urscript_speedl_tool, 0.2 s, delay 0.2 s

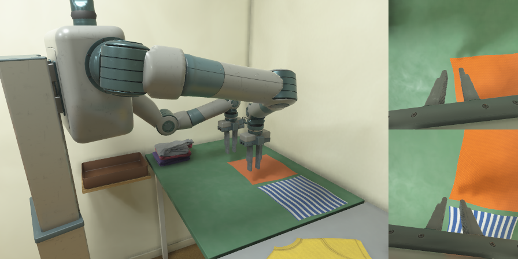R 250 553 1053, 0 100 0, 92 0 40, 32. L 172 553 1245, 1 100 0, 92 0 40, 29. Base. Camera 1414, -1 33 94, 100 3 0

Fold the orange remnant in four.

speedl(in_tool([0.002, -0.001, 0.001, 0.00, 0.00, 0.00]), a=5) # right
rq_move(191) # right
speedl(in_tool([0.000, 0.000, 0.000, 0.00, 0.00, 0.00]), a=5) # left
rq_move(197) # left
set_base([0.000, 0.000, 0.00])
